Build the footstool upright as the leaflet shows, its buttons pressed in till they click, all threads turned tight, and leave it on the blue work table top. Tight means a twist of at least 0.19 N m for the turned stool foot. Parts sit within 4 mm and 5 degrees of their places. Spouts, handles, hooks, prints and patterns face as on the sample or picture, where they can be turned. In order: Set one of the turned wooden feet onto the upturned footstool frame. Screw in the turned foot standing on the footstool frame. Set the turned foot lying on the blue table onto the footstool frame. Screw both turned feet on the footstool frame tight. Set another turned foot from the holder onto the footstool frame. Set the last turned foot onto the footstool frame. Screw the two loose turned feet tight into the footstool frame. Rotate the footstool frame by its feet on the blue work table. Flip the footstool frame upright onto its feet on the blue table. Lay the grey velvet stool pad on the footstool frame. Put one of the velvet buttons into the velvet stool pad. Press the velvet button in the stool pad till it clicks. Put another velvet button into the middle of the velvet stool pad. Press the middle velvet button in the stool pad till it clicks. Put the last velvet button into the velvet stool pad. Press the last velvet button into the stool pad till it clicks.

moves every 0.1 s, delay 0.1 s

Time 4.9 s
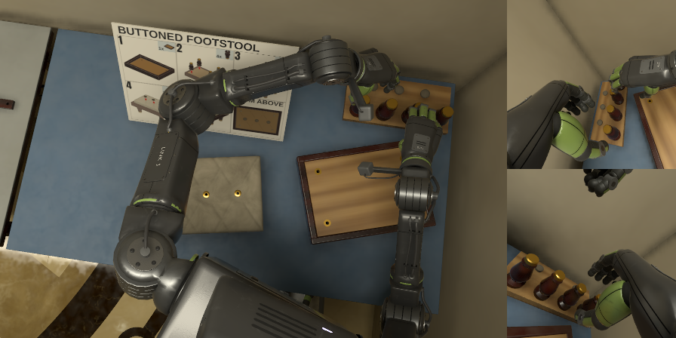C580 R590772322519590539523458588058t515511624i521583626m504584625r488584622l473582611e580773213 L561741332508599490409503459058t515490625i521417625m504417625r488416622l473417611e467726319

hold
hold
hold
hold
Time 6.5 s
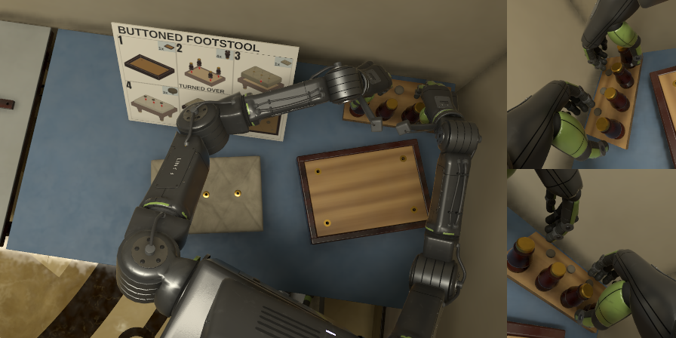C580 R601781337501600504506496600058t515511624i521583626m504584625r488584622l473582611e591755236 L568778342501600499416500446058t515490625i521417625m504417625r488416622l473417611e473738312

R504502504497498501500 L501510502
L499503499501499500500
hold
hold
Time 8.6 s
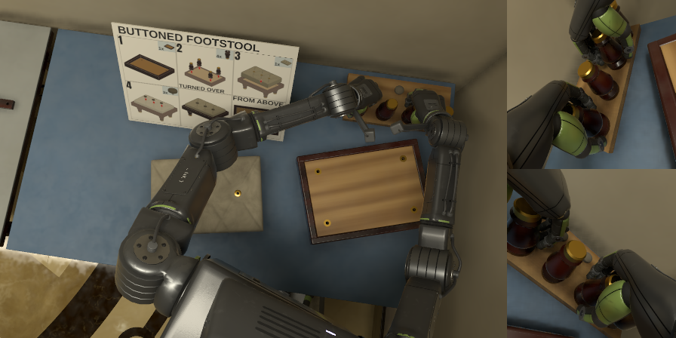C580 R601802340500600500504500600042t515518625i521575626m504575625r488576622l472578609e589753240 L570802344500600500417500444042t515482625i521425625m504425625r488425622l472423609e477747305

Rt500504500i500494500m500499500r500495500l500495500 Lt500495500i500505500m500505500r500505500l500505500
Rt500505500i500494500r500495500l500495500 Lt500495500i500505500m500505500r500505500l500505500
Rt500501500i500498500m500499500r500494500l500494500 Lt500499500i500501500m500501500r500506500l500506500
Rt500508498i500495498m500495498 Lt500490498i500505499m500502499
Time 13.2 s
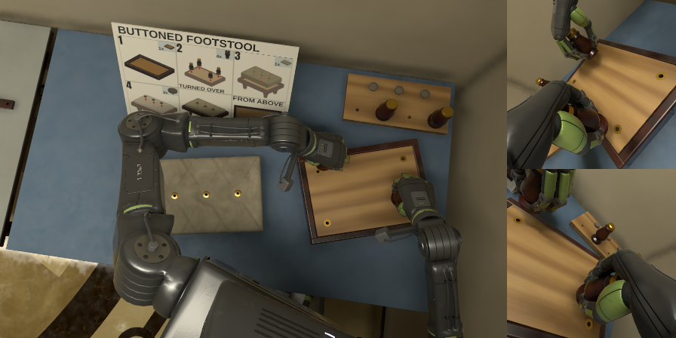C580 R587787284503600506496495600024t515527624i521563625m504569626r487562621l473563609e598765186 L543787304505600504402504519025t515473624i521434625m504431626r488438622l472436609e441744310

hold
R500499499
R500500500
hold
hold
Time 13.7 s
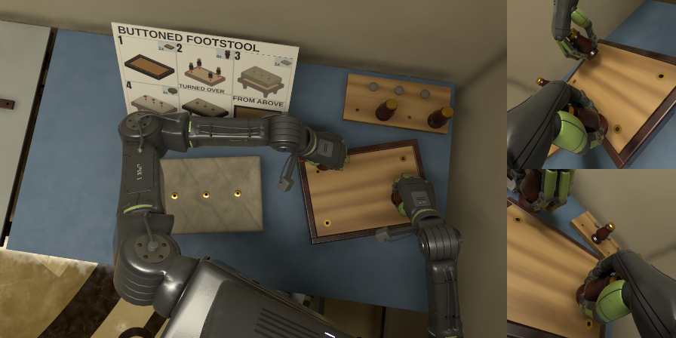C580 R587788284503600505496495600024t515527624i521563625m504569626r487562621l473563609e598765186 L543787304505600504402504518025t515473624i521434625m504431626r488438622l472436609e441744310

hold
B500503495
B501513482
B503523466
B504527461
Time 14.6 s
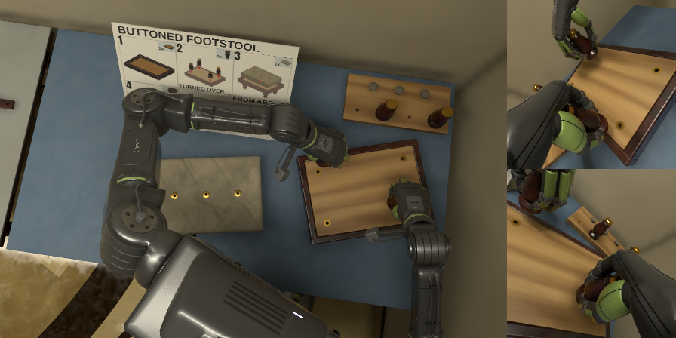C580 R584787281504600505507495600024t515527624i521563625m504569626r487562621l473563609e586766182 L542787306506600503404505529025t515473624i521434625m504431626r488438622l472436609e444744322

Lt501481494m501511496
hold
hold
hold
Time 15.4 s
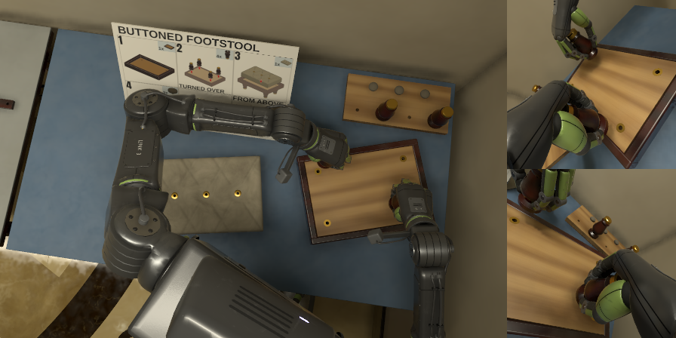C580 R586788280504600505507495600024t515527624i521563625m504569626r487562621l473563609e586766182 L544787305506600504404504529025t515473624i521434625m504431626r488438622l472436609e444744321

R510490496499496501500 L496491497499508501500
R516485495498494501500 L495487495499512502500
R520482494497493501500 L494483494499515502500
R522482493497492502500 L494482493499517503500
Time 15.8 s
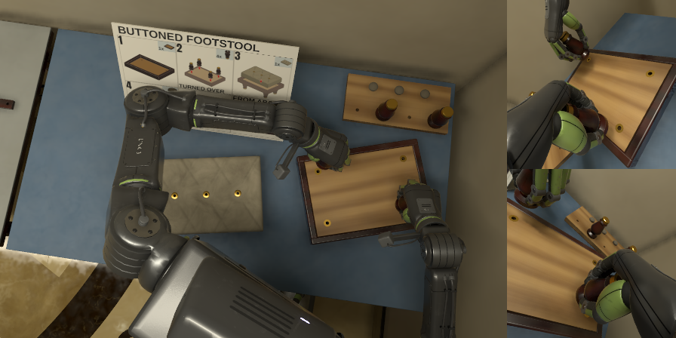C580 R590784279503600504502496600024t515527624i521563625m504569626r487562621l473563609e591762182 L542784304504600502408503538025t515473624i521434625m504431626r488438622l472436609e444742323

R520483493498493502500 L494483494499516503500
R515486495498495501500 L495487495499513502500
R510490497498496500500 L495490496499509501500
R504494498 L497494497499504501500
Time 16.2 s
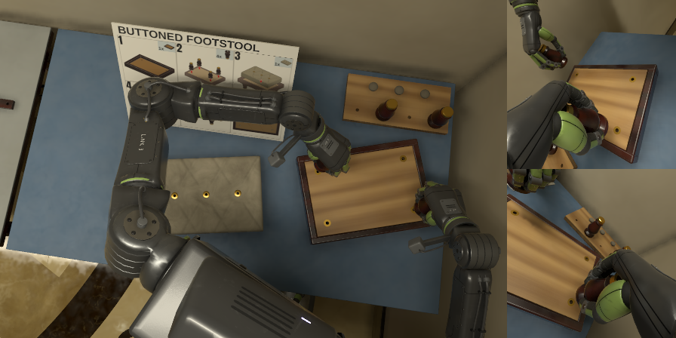C580 R599778277500600501492499600024t515527624i521563625m504569626r487562621l473563609e598756182 L540777301501600501419500558025t515473624i521434625m504431626r488438622l472436609e447738325

L498497499
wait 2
R499499500
hold
L499500500
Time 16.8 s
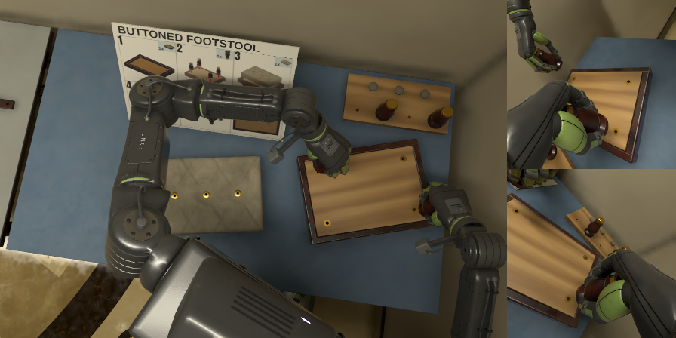C580 R600776276500600500490500599024t515527624i521563625m504569626r487562621l473563609e599755182 L540776301500600500421500561025t515473624i521434625m504431626r488438622l472436609e448737326

hold
hold
hold
R498508500502500500500 L499509499500500498500
R497517500504500499500 L498519499500500496500
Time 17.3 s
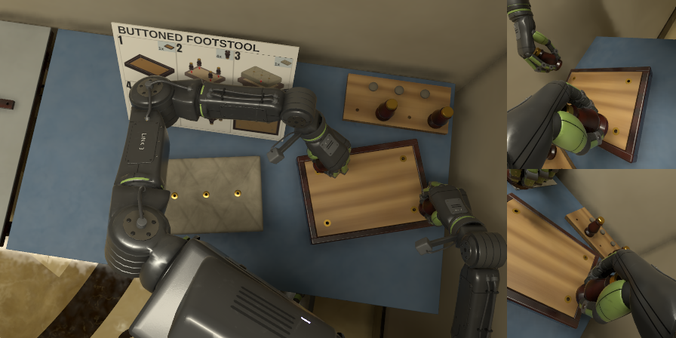C580 R600776276500600500490500599024t515527624i521563625m504569626r487562621l473563609e599755183 L540777301500600500421500561025t515473624i521434625m504431626r488438622l472436609e448737326

R496524500505500498500 L497526499500500495500
R496524500505499498500 L498526499500500494500
R497521500504500499500 L498522499500500495500
R498516500503500499500 L499517499500500497500
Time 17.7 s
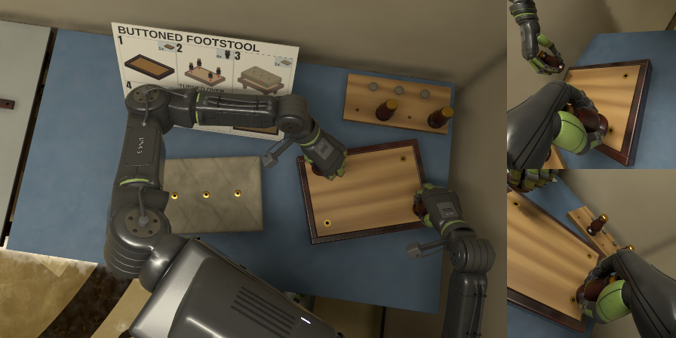C580 R599786277502600506489494599024t515527624i521563625m504569626r487562621l473563609e594758178 L540787301506600500421505561025t515473624i521434625m504431625r488438622l472436609e444742323

R498512500 L499513500
R498510500 L499511499500500499500
R499505499 L499506499
hold
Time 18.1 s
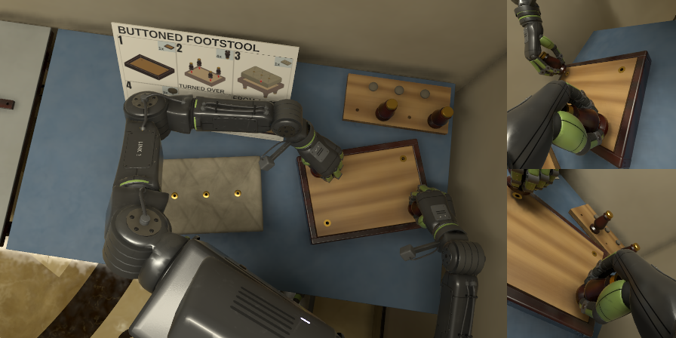C580 R599792277503600508489492599024t515527624i521563625m504569626r487562621l473563609e592760176 L540793301509600500421508561025t515473624i521434625m504431626r488438622l472436609e443745320

hold
R499499500t499519494m501490496r501496498 Lt500481494
hold
hold
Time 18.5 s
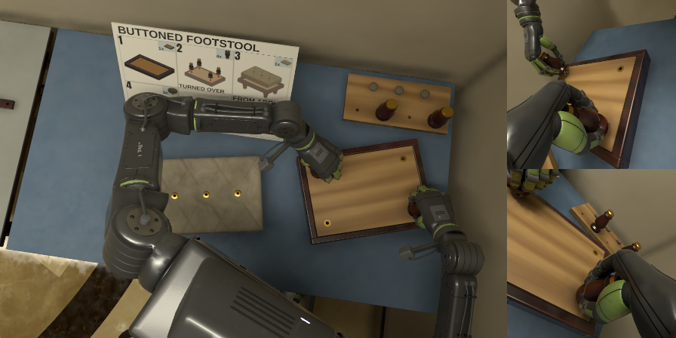C580 R599793277503600508489492599024t515527624i521563625m504569625r487562621l473563609e592760176 L540794301510600500421508561025t515473624i521434625m504431625r488438622l472436609e443746320

R499498500
hold
Rr501497499
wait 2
R499499500 L499499500
R499501500 L499501500
R499502500 L499502500
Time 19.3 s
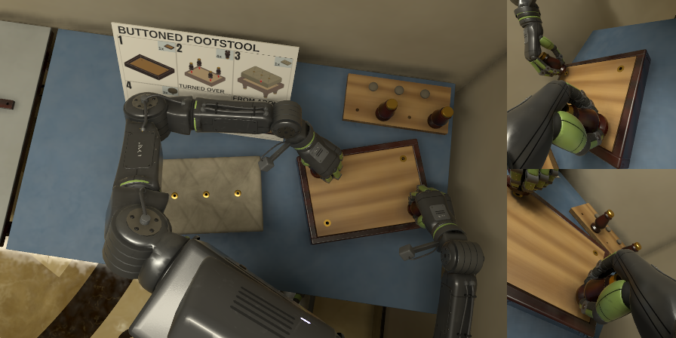C580 R599793277503600508489492599024t515527624i521563625m504569625r488562621l473563609e592760176 L540794301510600500421508561025t515473624i521434625m504431625r488438622l472436609e443746320

R499502499 L499502499
R499502499 L499502499
R499502499 L499502499t501481495m501512495
R499502500 L499502500
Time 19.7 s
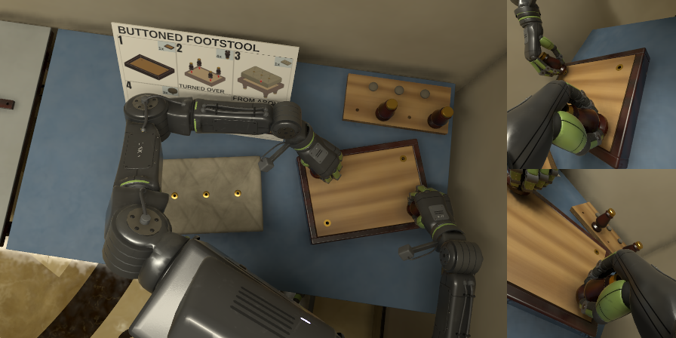C580 R599794277503600508489492599024t515527624i521563625m504569625r488562621l473563609e591760176 L540795301510600499421508561025t515473624i521434625m504431625r488438622l472436609e443746320

R499502500 L499502500
R499502500 L499502500
R499502499 L499502500
R499499499 L499498500
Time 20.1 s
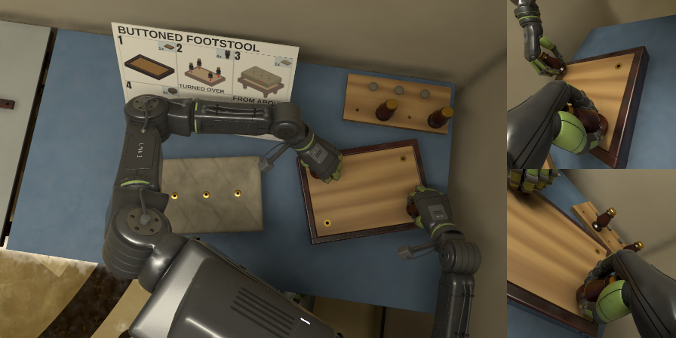C580 R599795277503600509489492599024t515527624i521563625m504569625r488562621l473563609e591761176 L540797301510600499421508561025t515473624i521435625m504431625r488438622l472436609e443747320

hold
L499497500
hold
R499498500
hold
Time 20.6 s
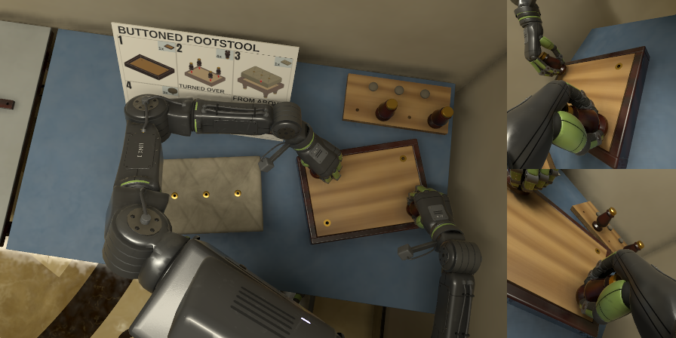C580 R599795277503600508489492599024t515527624i521563625m504569625r488562621l473563609e591761176 L540796301510600500421508561025t515473624i521435625m504431625r488438622l472436609e443747320

hold
L500500499
L500501499
L499502499
L499502500
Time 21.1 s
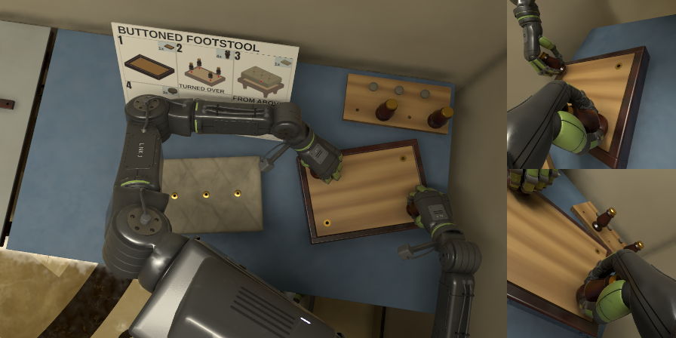C580 R599795277503600508489492599024t515527624i521563625m504569625r488562621l473563609e591761176 L540797301510600500421508561025t515473624i521435625m504431625r488438622l472436609e443747319

Rt501520494r500498499 L499501500t502481494i500510497
L499499500
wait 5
Rt500511497i499495498m500495498r500499500 Lt501489498i499505499m500507498
Rt500501500i500499500m500499500r500499500 Lt500499500i500501500m500501500
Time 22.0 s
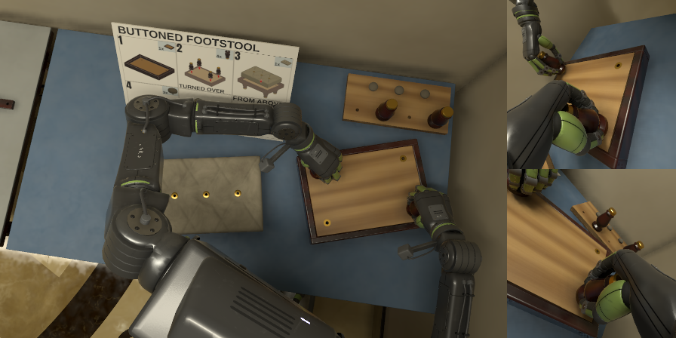C580 R599795277503600508489492599024t515527624i521563625m504569625r488562621l473563609e591761176 L540797301509600500421508561025t515473624i521435625m504431625r488438622l472436609e443747319

Rt500498500i500502500m500502500r500502500l500502500 Lt500502500i500498500m500498500r500498500l500498500
Rt500496500i500504500m500504500r500504500l500505500 Lt500504500i500496500m500496500r500495500l500495500
Rt500492500i500512500m500509500r500509500l500514500 Lt500510500i500490500m500491500r500490500l499486500
Rt500486500i500517500m500512500r500517500l500516500 Lt500514500i500486500m500488500r500484500l500485500
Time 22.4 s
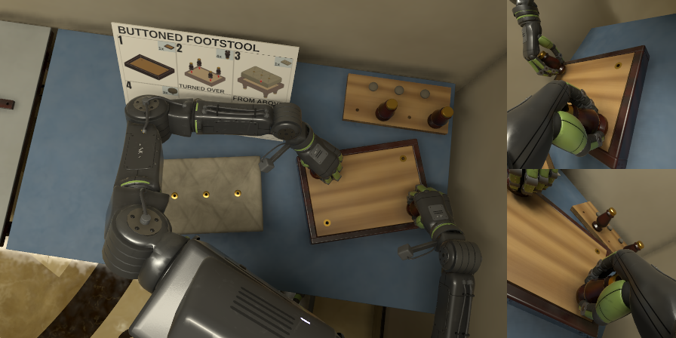C580 R599795277503600508489492599030t515524624i521566625m504572625r487565621l473566609e591761176 L540797301509600500421508561032t515476624i521432625m504428625r488435622l472433609e443747319

Rt500490500i500513500m500507500r500513500 Lt500511500i500490500m500493500r500486500l501486500
Rt500495500i500506500r500509500l500507500 Lt500505500l501493500
hold
Lt500499500
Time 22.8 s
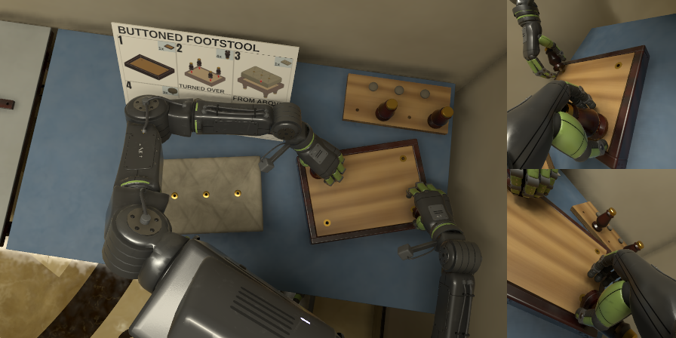C580 R599795277503600508489492599053t515513624i521580625m504581625r487580621l473582609e591761176 L540797301510600500421508561054t515488624i521420625m504419626r488420622l472417609e443747319

hold
hold
R500498499499500500500 L500498500500500501500
R501496499498500500500 L500496500500500502500
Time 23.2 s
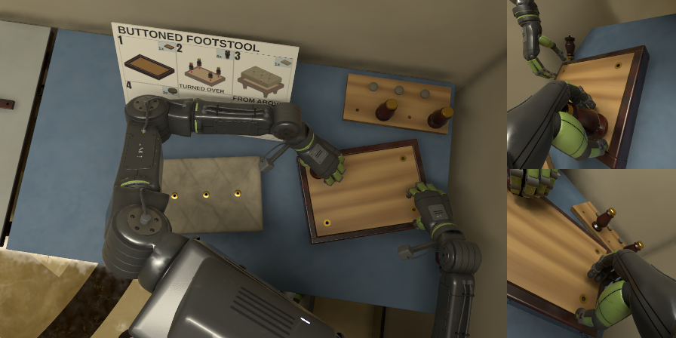C580 R599795277503600508489492599053t515513624i521580625m504581625r487580621l473583610e591761176 L540797301509600500421508561053t515487624i521420625m504419626r488419622l472417609e443747319

R501495499497500501500 L501494500500500503500
R502494500497500501500 L501493501501500503500
R502493499497500501500 L501493501501500504500
R502492499497500501500 L501493501500501504500
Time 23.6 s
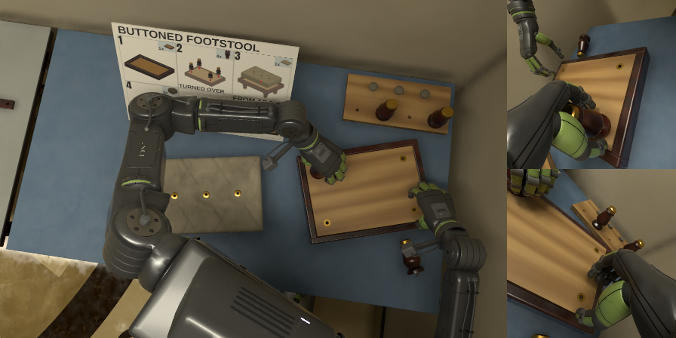C580 R600793277502600504489496599053t515513624i521580625m504580625r487580621l473583610e593760178 L540795301505600500421504561053t515487624i521420625m504419626r488419622l472417609e445746320

R502494499497500501500t500506500i500495500m500495500r500495500l500491500 L501494501500501503500t500495500i500505500m500505499r500505500l500504500
R501496500497500501500 L500496500500500502500
R500497500i500495500m500495500l500497500 L500497500t500495500m500505500r500505500l500504500
Rt500504500i500495500m500495500r500495500l500498500 Lt500496500i500504500m500504500r500505500l500504500
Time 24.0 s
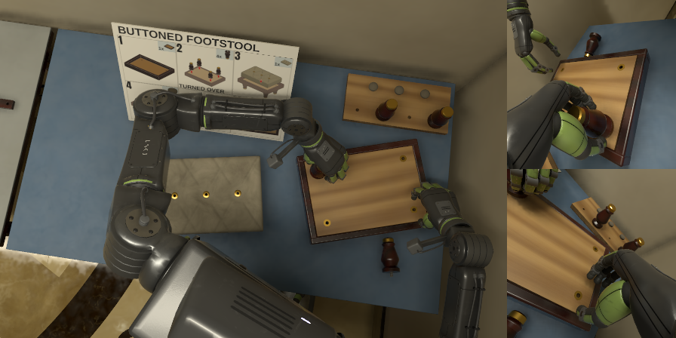C580 R601792277500600500489500599044t515518624i521576625m504576625r487576621l473575610e595758180 L541793302501600500421500561045t515483624i521424625m504423625r488423622l472421609e448744321

R499499499500501500500t500504500i500496500m500496500 Lt500496500i500504500m500504500r500504500l500504500
R499499499500502500500t500501500i500499500m500499500 L499499499500502500500i500499500m500504500l500504500
R499499500500512499500t501507499i500497500m500498500 L499499499500512500500t500496500i499502500m500501500r500503500l500504500
R498499500500532499500t500502500i500499500m500499500 L499499500500533501500t501489498i499505499m500501499
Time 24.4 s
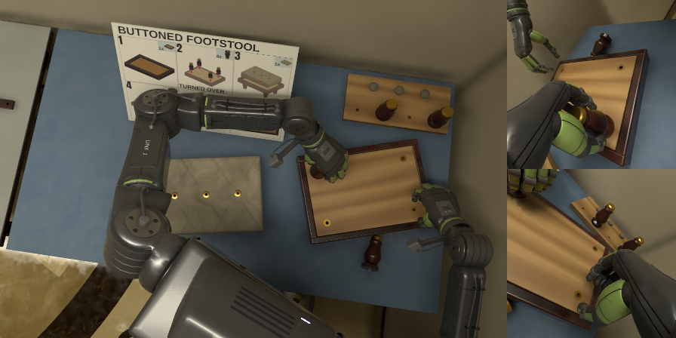C580 R601791277500600500492500600037t515521624i521572625m504573625r487572621l472574610e595758180 L541793302501600500423500564041t515482624i521425625m504426625r488428622l472425609e448744322

R498498501501549499500t500508498i500495499m500497499e468527508 L499499500500549500500t501483497i499509499m500503499
R500497501501555499500t500498500i500501500m500499500 L499499500499555500500m500504499
R500497501501556499500i500501500m500501500 L499499499499556500500t500484496i500510498m500506499r500502500l500502500
R500498500500556499500t500496501m500501500 L500499499499556500500t499484496i500511498m501507499r500503500l500503500
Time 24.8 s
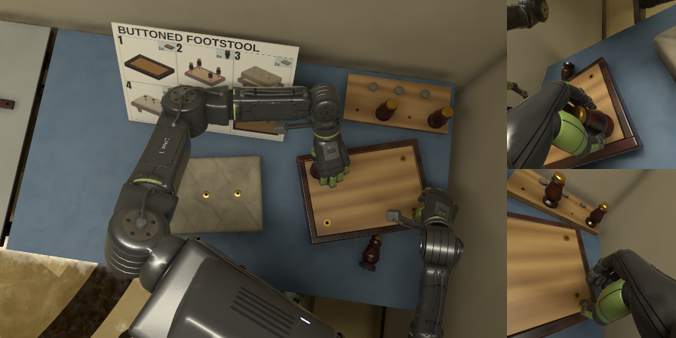C580 R601791277499600500558500581030t515525623i521570625m504570625r487572621l472574610e583768184 L541793302500600500482500598039t516479624i521425625m504426625r488430622l472428609e463741322

R500497500500556499500 L499498499500555500500
R499498500500556499500 L499498498500556500500e547477490
R499498500500546498500t500491500i500509500m500509500r500509500l500509500 L499498499500546500500t500491498i500506499m500503499e538473494
R498498500499526499500 L499498499500526501500t500498500i500499500m499500500r500499500l500499500
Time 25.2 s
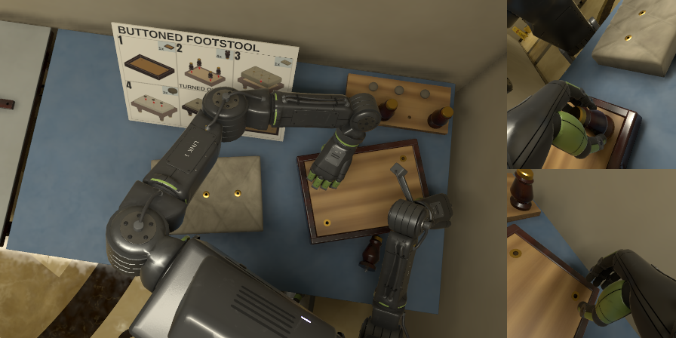C580 R601791277499600501599501514034t515522624i521571625m504571625r487572621l472574610e567776202 L541793302500600499559500581038t516480624i521427625m504427625r488433622l472430609e484735319

Lt500501500i500497500m500498500r500497500l500497500
R499499499500500500500l500502499 L499499499501500500500t500503500i500495500m500495500r500494500l500494500
R499499499500487500500 L499499499501488500500t500506500i500494500m500493500r500488500l500488500
R499500500499467500500 L499500499500467500500t499506500i500496500r500489500
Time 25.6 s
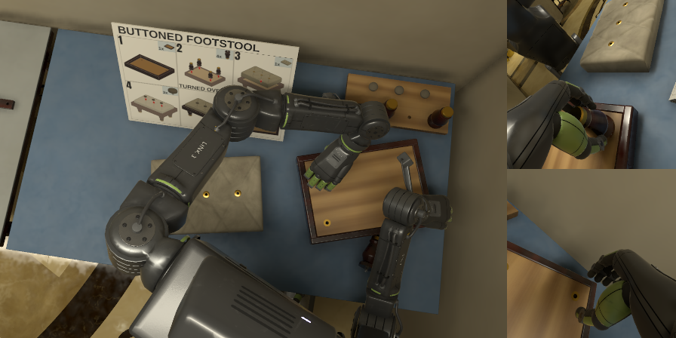C580 R601791277500600500600500502051t515514624i521580625m504580625r487581621l472582609e564776208 L541793302500600500568500574045t516483624i521423625m504424626r488428622l472426610e489730318

R499500499499451500500e529494456 L498500500500451500500t499504500
R498500499500445500500 L498499500500446499500t499501500e454510516
R497499499500444501500 L499499500501444499500
R498499499500444501500 L499499500501444500500
